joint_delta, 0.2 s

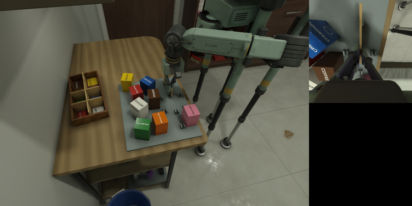R joints -109 108 72 144 66 85 -125, 457 142 861, 1 0 -100, -100 3 -1, 4. Torso joints 581. Base. Camera 681 687 1410, -17 -64 -75, -97 26 1

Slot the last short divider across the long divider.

R504516449471448533528496 B500500500
